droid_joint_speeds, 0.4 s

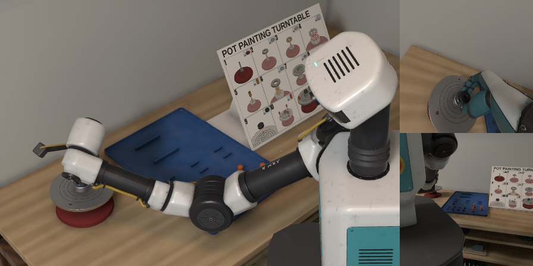R joints 54 0 66 -32 -94 57, 644 -323 848, 1 1 -100, 42 -91 -1, 23, tips 15 28 124, 25 65 125, 6 67 125, -10 41 57, -21 40 52. Torso joints 245. Base. Camera 227 850 1930, 8 -78 -62, -99 -10 0

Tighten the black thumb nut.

[0.50, -0.04, -1.01, -0.12, -0.35, 1.33, 0.91, -0.001, -0.008, 0.003, -0.002, 0.002, 0.001, -0.001, 0.007, 0.003, 0.000, 0.000, 0.000, -0.001, 0.003, -0.003, 0.000, 0.000, 0.000, 0.000]
